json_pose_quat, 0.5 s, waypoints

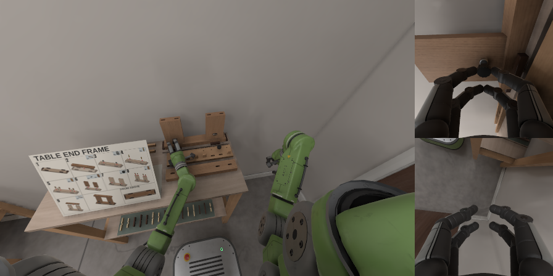R 400 -420 914, 14 -10 -99, 96 25 11, 20, tips 19 -18 147, 18 18 146, -18 18 147, -18 -18 147. L 627 99 942, 96 27 0, -1 5 -100, 23, tips 19 19 146, 18 -19 147, -18 -7 143, -18 7 143. Base. Camera 109 -14 1553, 65 -11 -75, -17 -98 0
{"right": {"position": [0.400, -0.420, 0.914], "rotation": [0.086, 0.611, 0.787, 0.006], "gripper": 0.020, "thumb": [0.019, -0.018, 0.147], "index": [0.018, 0.018, 0.146], "middle": [-0.018, 0.018, 0.147], "ring": [-0.018, -0.018, 0.147]}, "left": {"position": [0.627, 0.099, 0.942], "rotation": [0.575, -0.552, 0.442, -0.412], "gripper": 0.023, "thumb": [0.019, 0.019, 0.146], "index": [0.018, -0.019, 0.147], "middle": [-0.018, -0.007, 0.143], "ring": [-0.018, 0.007, 0.143]}, "base": [0.000, 0.000, 0.000]}

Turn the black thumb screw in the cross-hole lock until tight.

{"right": {"position": [0.401, -0.420, 0.914]}, "left": {"position": [0.627, 0.094, 0.931], "rotation": [0.318, -0.747, 0.269, -0.517], "gripper": 0.029, "thumb": [0.019, 0.022, 0.146], "index": [0.018, -0.022, 0.146], "middle": [-0.018, -0.014, 0.144], "ring": [-0.018, 0.014, 0.144]}}
